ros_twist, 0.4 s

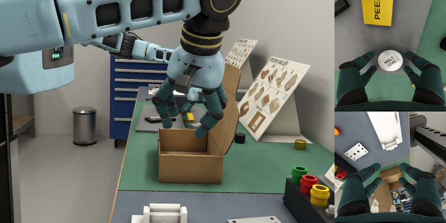R 444 -275 212, -10 37 -92, -97 16 17, 39, tips 18 -28 131, 19 28 131, -19 28 131, -19 -27 132. L 465 413 30, -1 -1 -100, 99 16 -1, 63, tips 18 40 131, 19 -40 131, -19 -40 131, -19 40 131. Base. Camera 458 -860 357, -8 97 -22, 99 9 4

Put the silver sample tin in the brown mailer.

right_twist: {linear: {x: 0.000, y: 0.000, z: 0.000}, angular: {x: 0.00, y: 0.00, z: 0.00}}
right_gripper: {position: 0.039}
right_thumb: {thumb_x: 0.000, thumb_y: 0.000, thumb_z: 0.000}
right_index: {index_x: 0.000, index_y: 0.000, index_z: 0.000}
right_middle: {middle_x: 0.000, middle_y: 0.000, middle_z: 0.000}
right_ring: {ring_x: 0.000, ring_y: 0.000, ring_z: 0.000}
left_twist: {linear: {x: 0.000, y: -0.001, z: -0.004}, angular: {x: 0.00, y: 0.00, z: 0.00}}
left_gripper: {position: 0.054}
left_thumb: {thumb_x: 0.000, thumb_y: -0.014, thumb_z: 0.000}
left_index: {index_x: 0.000, index_y: 0.013, index_z: 0.000}
left_middle: {middle_x: 0.000, middle_y: 0.014, middle_z: 0.000}
left_ring: {ring_x: 0.000, ring_y: -0.014, ring_z: 0.000}
cmd_vel: {linear: {x: 0.000, y: 0.000}, angular: {z: 0.000}}
